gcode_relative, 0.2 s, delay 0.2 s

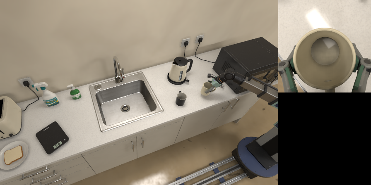R 514 -606 94, 39 -31 -87, -63 -78 0, 77. Base. Camera 1450 -12 1246, -28 -55 -79, -89 45 0

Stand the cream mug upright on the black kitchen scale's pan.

G91 G1 X41.3 Y-10.5 Z21.5 A0.0 B0.2 C2.2 S67.3
